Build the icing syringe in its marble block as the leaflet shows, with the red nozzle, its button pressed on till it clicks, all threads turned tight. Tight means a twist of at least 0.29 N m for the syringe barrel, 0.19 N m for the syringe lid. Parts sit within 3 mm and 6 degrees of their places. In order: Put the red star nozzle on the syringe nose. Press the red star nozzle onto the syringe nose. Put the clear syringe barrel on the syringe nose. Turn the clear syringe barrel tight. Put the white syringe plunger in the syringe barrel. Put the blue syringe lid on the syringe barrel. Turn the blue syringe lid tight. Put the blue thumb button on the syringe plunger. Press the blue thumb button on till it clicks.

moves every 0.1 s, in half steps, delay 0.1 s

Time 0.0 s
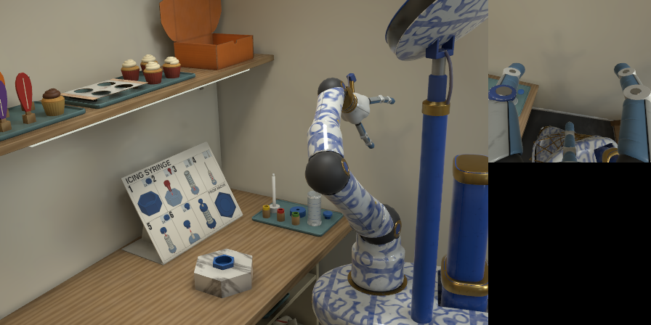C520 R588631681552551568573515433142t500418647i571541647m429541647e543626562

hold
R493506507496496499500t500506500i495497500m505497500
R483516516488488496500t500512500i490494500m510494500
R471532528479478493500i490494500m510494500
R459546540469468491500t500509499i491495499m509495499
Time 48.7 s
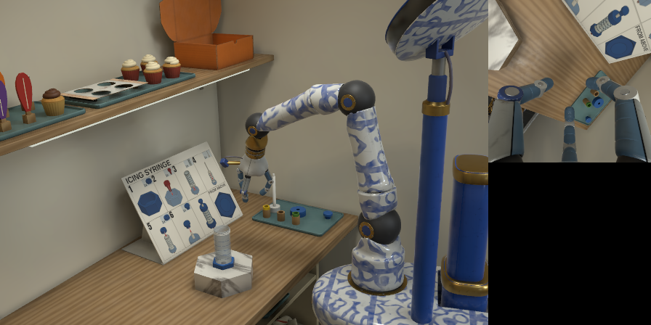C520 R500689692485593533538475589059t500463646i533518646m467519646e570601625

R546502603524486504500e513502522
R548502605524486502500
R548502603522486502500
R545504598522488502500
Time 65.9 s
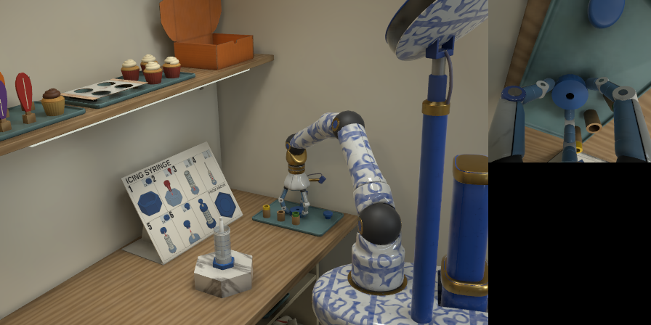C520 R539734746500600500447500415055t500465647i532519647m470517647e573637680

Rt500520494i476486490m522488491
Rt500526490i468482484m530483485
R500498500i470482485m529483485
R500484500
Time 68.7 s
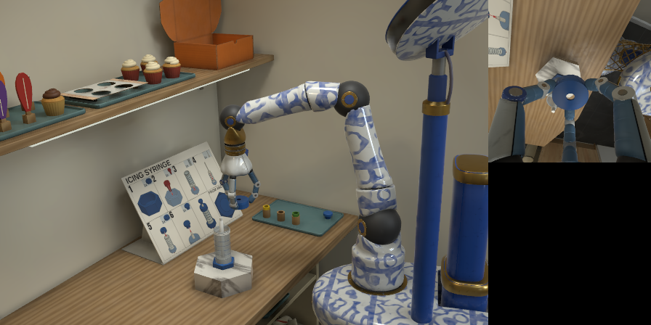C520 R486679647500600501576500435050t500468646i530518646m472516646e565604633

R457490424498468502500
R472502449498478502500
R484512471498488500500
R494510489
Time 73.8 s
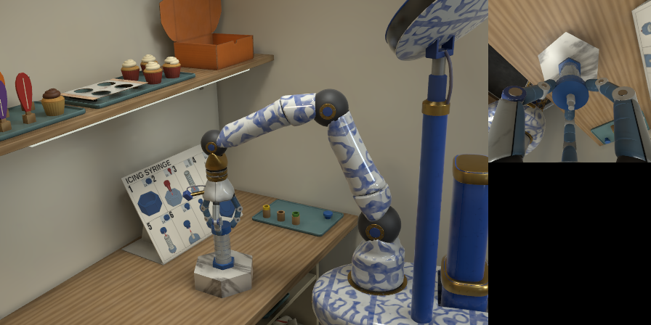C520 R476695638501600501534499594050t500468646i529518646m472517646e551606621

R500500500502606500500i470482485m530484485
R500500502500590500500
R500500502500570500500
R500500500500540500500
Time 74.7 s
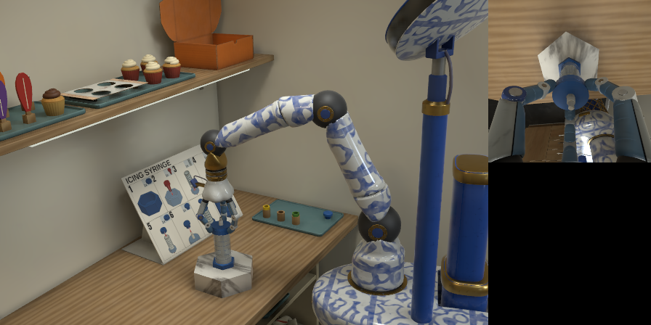C520 R476695638502600500593498538051t500468646i530518646m472517646e550606619

R500500500500498500500i501500500m499500500
Rt500499500i501501500m499501500
R500500500500494500500t500499500i501500500m499501500
R500500500500488500500t500498500i502501500m498501500
R500500500498468500500t500494500i504502500m496502500
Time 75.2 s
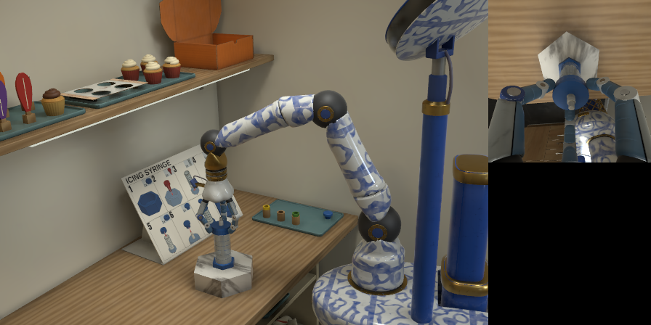C520 R476695638501600500591498541056t500466646i532519646m469518646e550606619

R500498502498444500500m496502500
R500498500498418500500i502500500
R502498500498400500500
R502498500498394502500
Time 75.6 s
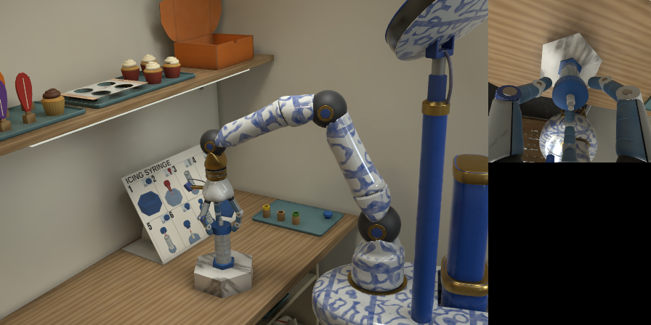C520 R476694638502600500561499579065t500460646i535521646m466520646e551606621

R500498500498394502500
R500500500500392500500
R500500500500390500500
R502500500498390500500
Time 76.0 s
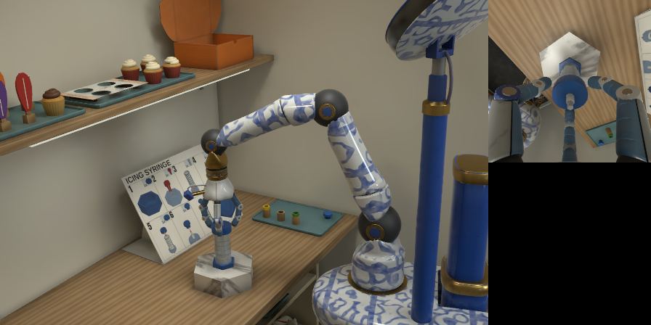C520 R476694639501600501485499599065t500460646i535520646m465520646e552606622

R502498500498394500500e507502517
R500500500498394500500
R500500502498392500500
R500500500498390500500
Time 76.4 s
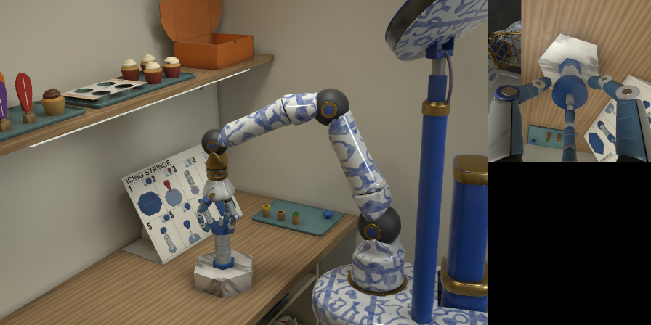C520 R476694639500600500418500558065t500460646i535520646m465520646e553606626

R500500500500392500500
R502500500500394500500
R500500500498392500500
R500500500498392500500
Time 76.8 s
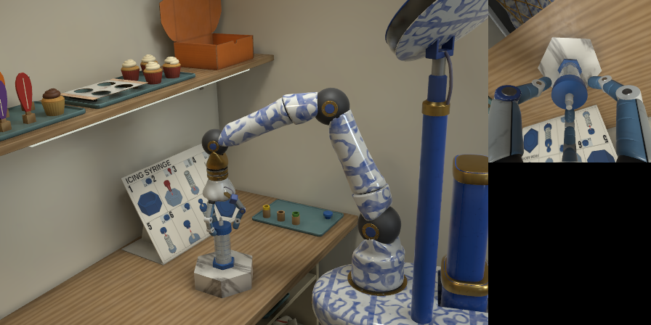C520 R476694639500600500402500481065t500460646i535520646m465520646e553606628

R500500500500390500500
R500500500500392500500e503502521
R500500500500390498500
R500500502500392500500
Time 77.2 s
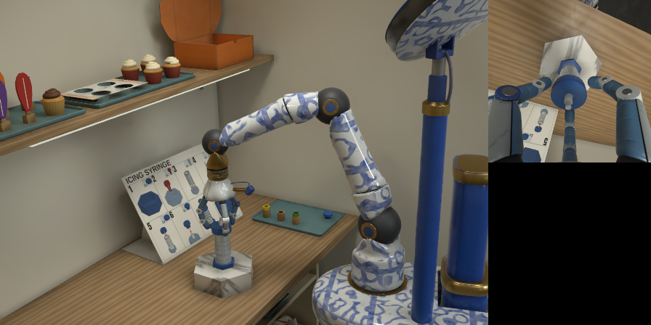C520 R476694639500600500447500415065t500460646i535520646m465520646e554607632

R500500500500392500500
R502500500500392500500
R500500500498392498500
R500500500498392498500
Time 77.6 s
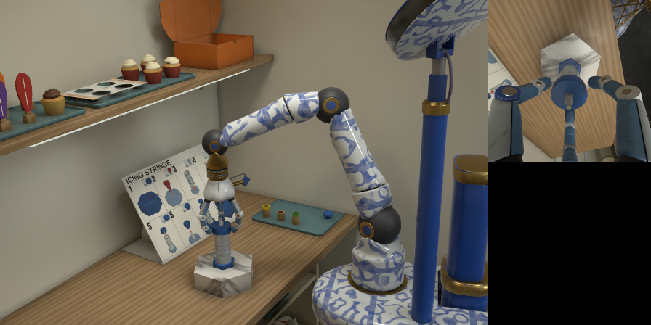C520 R476694639500600500525500403065t500460646i535520646m465520646e554608636

R500500500500396500500e503510529
R500500500500410500500
R500500500500430500500
R500500500500460500500
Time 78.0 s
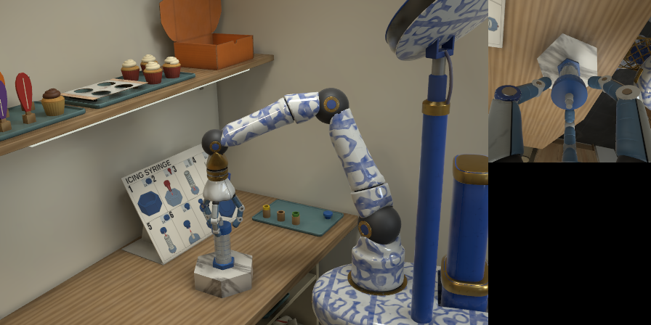C520 R476694639500600500583500444065t500460646i535520646m465520646e555610641

hold
hold
hold
Rt500504500i496498500m504497500
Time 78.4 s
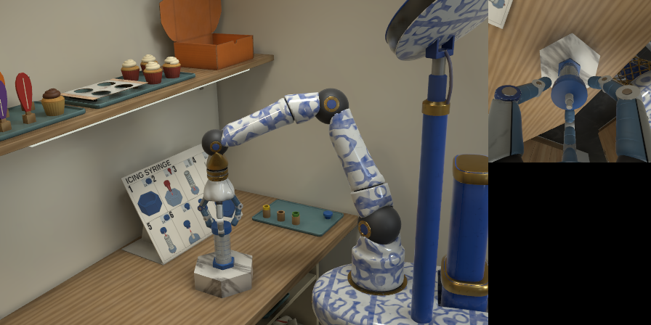C520 R476694639500600500588500453065t500460646i535520646m465520646e555610641

hold
R500498500500502500500i496498500
R500498500500508500500t500504500i496498500m504498500
R500500500500530500500i496498500m504498500
R500502500500554500500t500499500i496498500m504498500
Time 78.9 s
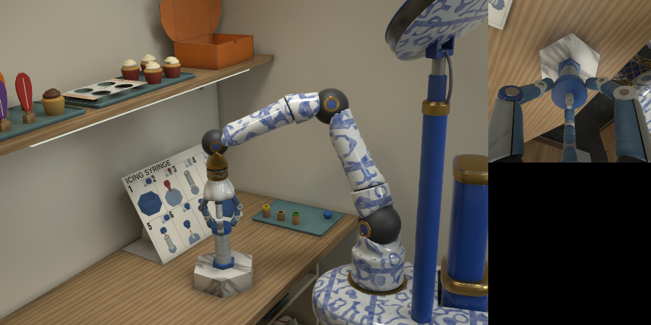C520 R476694639500600500586500448055t500464646i531518646m469518647e555610641

R500500500500582502500t500504499i494497498m506496498
R500500500500600502500t500514496i482491493m517489493
R500500500500608500500t500523492i473485487m527483487
R500500500500610500500t500524491i471484486m528482485
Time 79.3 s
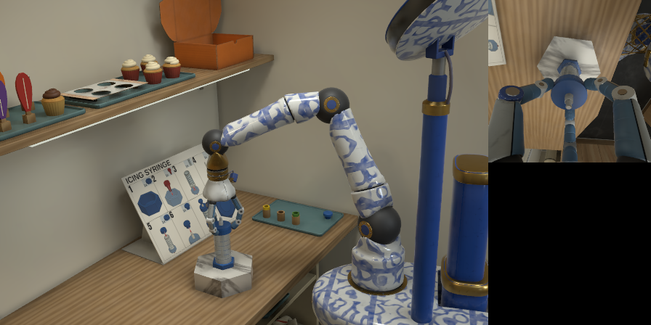C520 R476694639500600500538500408052t500465646i529516646m471517646e554608636

R500500500502610500500
R500500500502608500500i473485487m527482486
R500500500500608500500
R500500500500610500500
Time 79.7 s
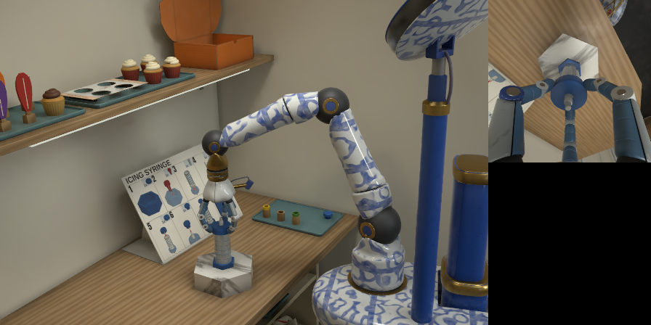C520 R476695639500600501458500409050t500466646i528516645m472517646e554607631

R500500500500610500500
R500500500500610502500
R502500500500610502500
R500500500500610500500m526481486
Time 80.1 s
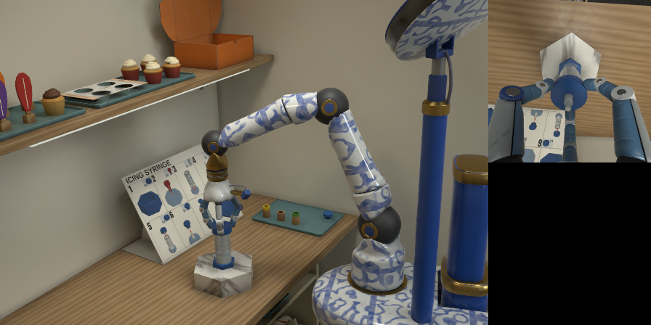C520 R476695639500600500405500468050t500466646i528516646m472517646e553606628

R500500500500610500500
R500500500500610500500
R500498500502610500500
R500500500502610500500
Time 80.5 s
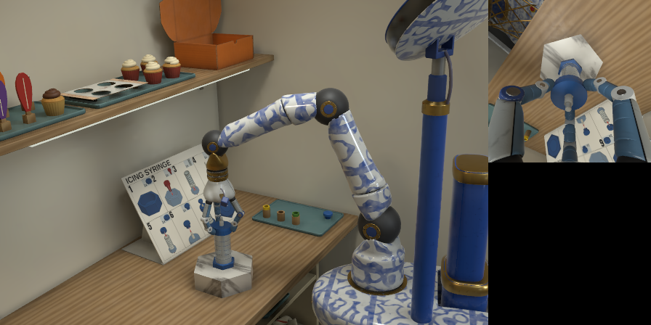C520 R476695639501600500412501548050t500466646i528516645m472517646e552606625

R500500500502610502500
R502498500500610502500
R500498500500608500500i473486487m526480486
R500500500502608500500
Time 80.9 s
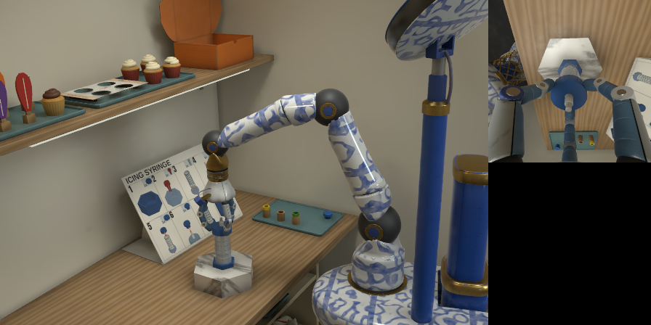C520 R476695639500600500476500597050t500465646i528516645m472517646e552606622

R500500500502608500500e501500496
R502498500500610500500
R500500502500610500500
R500500500502606500500
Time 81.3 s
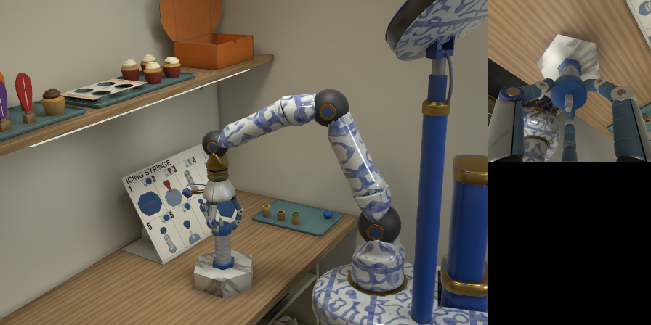C520 R476695639500600500554500584050t500465646i528516645m471516646e551606621

R502500500500592500500
R502498500500570500500t500524491i474485488m526480486
R500498500500540498500
hold
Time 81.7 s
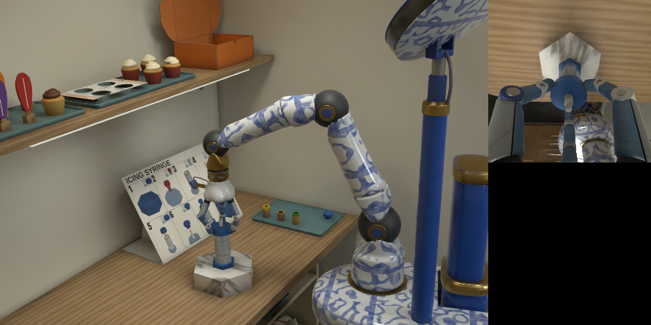C520 R476695639499600500592501538050t500465646i528516645m471516646e551606619

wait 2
Rt500512496i487492495m514489494
Rt500501500i500499500m501500500
R502498500500498500500t500499500i501500500m499500500
Rt500499500i501501500m499501500
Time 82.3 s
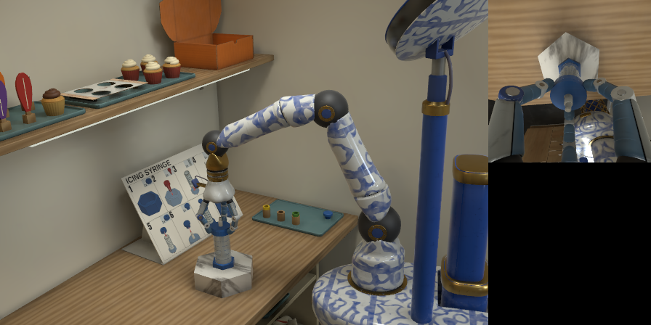C520 R476695639500600500593500537054t500464646i529517646m470517646e551606619

R500500500500494500500t500499500i501501500m499501500
R500500500500488500500t500498500i502501500m498501500
R500500500500468500500t500497500i503501500m497501500
R500498500500444500500i502501500m498501500
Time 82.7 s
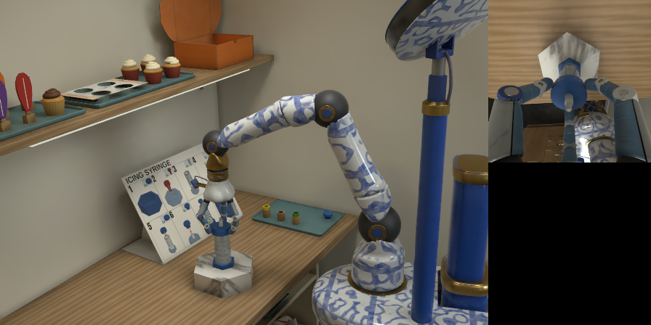C520 R476695639500600500590500544057t500462646i531518646m468518647e551606619

R500498500500418500500t500500499
R500498500500400500500t500501500
R500500500500394500500t500501500i502501500m498501500
R500500500500394500500t500499501
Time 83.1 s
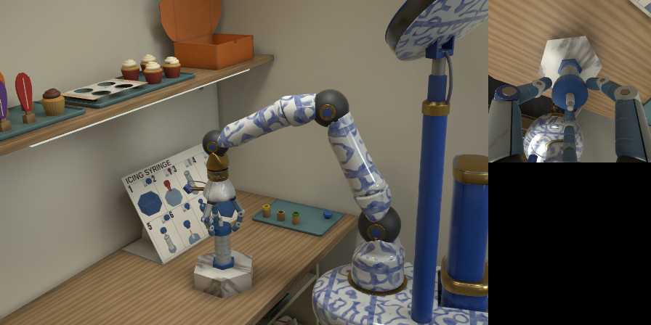C520 R476695639500600500546500589060t500461646i532519646m467519647e552606621

R500500500500392500500
R500498500500390498500i502501501m499501500
R500498500500392498500
R500500500498392500500
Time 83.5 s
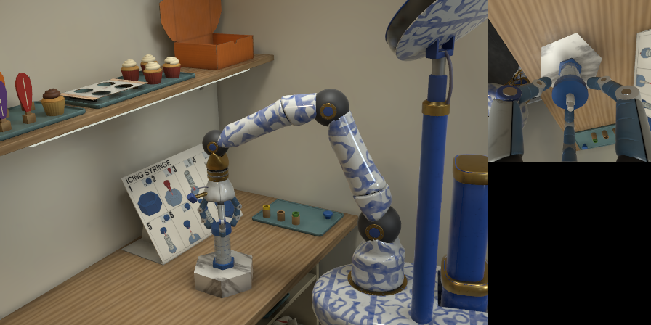C520 R476695639500600501468500595064t500460647i535520646m465520647e552606623

R500500500498390500500e505502519
R500498500500392500500
R500498502500392500500
R500500500500392500500
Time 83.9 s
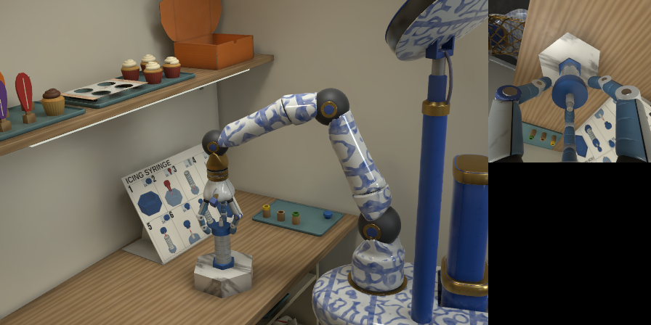C520 R476695639500600500409500541065t500460647i535520647m465520647e553606626

R500500500500392498500
R500500500498392498500
R500500500498392500500
R502500500500392500500
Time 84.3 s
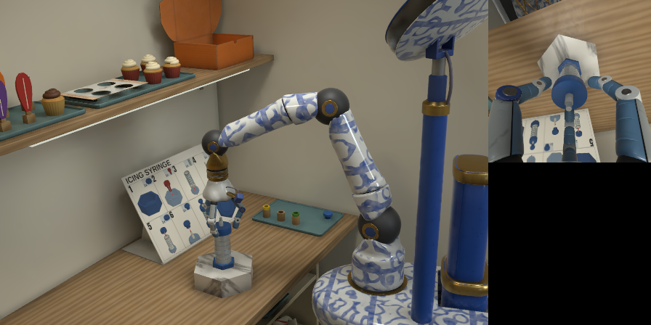C520 R476695639500600500407500462065t500460647i535520647m465520647e553607629

R502500500500392500500
R500500500500394498500e502504523
R500500500500394498500
R500500500498392500500
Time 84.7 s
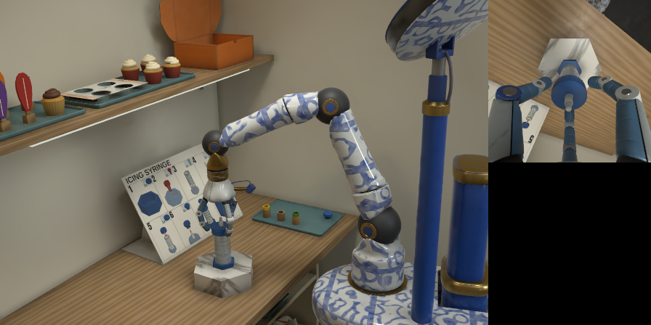C520 R476695639500600500464500407065t500460647i535520647m465520647e554607633

R500500500498392500500
R500500502500394500500
R500500500500392500500
R500500500500396500500
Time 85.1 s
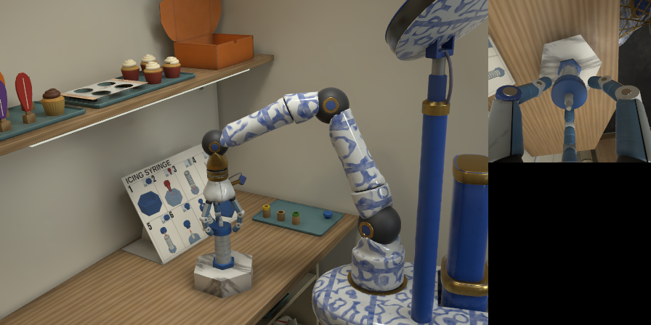C520 R476695639500600500542500409065t500460647i535520647m465520647e554608637

R500500500500408500500
R500500500500430498500
R500500500500460498500
R500500500
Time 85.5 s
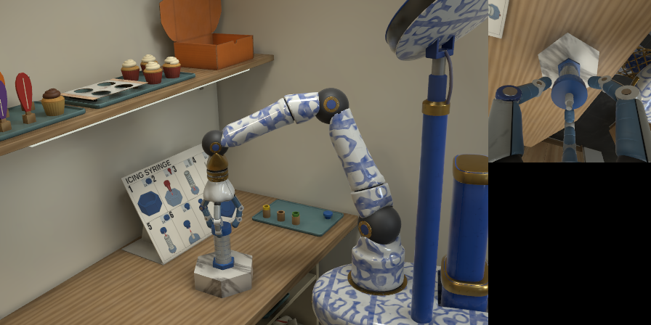C520 R476695639500600501587500450065t500460647i535520647m465520647e554610640

hold
hold
Rt500503500i497499500m502499500
R500500500498502500500t500505500i495497500m504498500
